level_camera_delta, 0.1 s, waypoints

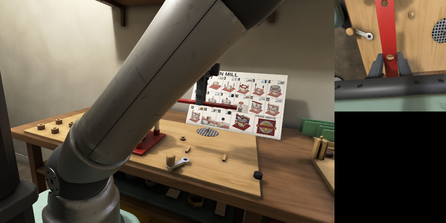R 109 115 577, 0 100 0, 39 0 92, 28. Base. Camera 1117, 1 26 97, 100 -5 0

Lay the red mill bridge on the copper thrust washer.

R430440520500500500472 B500501500
